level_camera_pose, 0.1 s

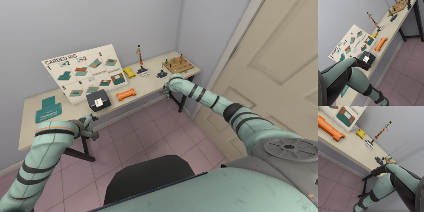R 59 536 489, 0 100 0, -22 0 98, 81, tips 13 -10 103, 18 89 104, 3 90 105. L -284 456 197, -1 100 0, 26 0 -97, 81, tips 13 10 103, 18 -89 104, 3 -89 105. Base. Head -15 51. Camera 628, 1 81 58, 100 -1 0
R515634372500600500478500598081t500500500i500500500m500500500 L429614299499600500526500403081t500500500i500500500m500500500 B500500500 E500500

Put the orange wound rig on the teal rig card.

B518515528
